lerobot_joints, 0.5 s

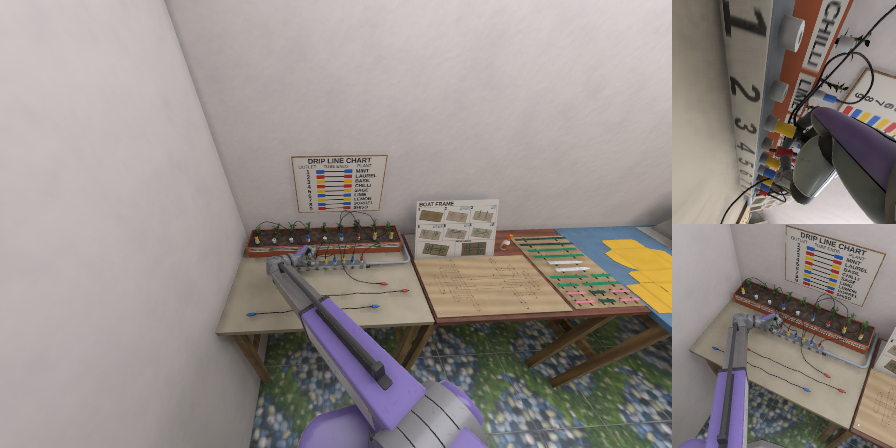R joints -23 70 241 -73 -78 31, 755 73 65, -16 -90 -41, 99 -17 -1, 0, tips 13 37 105, 19 57 103, 7 33 70, -8 29 64, -17 31 56. Torso joints 704. Base. Camera 38 153 893, 74 -17 -64, -23 -97 0
{"j1.pos": -22.9, "j2.pos": 70.5, "j3.pos": 240.7, "j4.pos": -73.4, "j5.pos": -77.6, "j6.pos": 31.4, "grip.pos": 0, "thumb_x.pos": 13.3, "thumb_y.pos": 36.8, "thumb_z.pos": 104.7, "index_x.pos": 19.3, "index_y.pos": 57.1, "index_z.pos": 102.7, "middle_x.pos": 6.7, "middle_y.pos": 32.6, "middle_z.pos": 69.8, "ring_x.pos": -8.1, "ring_y.pos": 28.5, "ring_z.pos": 63.8, "little_x.pos": -17.1, "little_y.pos": 30.8, "little_z.pos": 56.0, "t1.pos": 703.8, "forward.pos": 0.0, "left.pos": 0.0, "turn_left.pos": 0.0}

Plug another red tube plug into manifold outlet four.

{"j1.pos": -22.8, "j2.pos": 70.9, "j3.pos": 238.8, "j4.pos": -73.4, "j5.pos": -77.6, "j6.pos": 30.9, "grip.pos": 0, "thumb_x.pos": 20.3, "thumb_y.pos": 59.7, "thumb_z.pos": 86.7, "index_x.pos": 23.3, "index_y.pos": 38.0, "index_z.pos": 87.7, "middle_x.pos": 6.8, "middle_y.pos": 32.6, "middle_z.pos": 69.6, "ring_x.pos": -7.8, "ring_y.pos": 28.3, "ring_z.pos": 62.4, "little_x.pos": -16.2, "little_y.pos": 30.6, "little_z.pos": 56.0, "t1.pos": 703.7, "forward.pos": 0.0, "left.pos": -0.2, "turn_left.pos": 0.0}
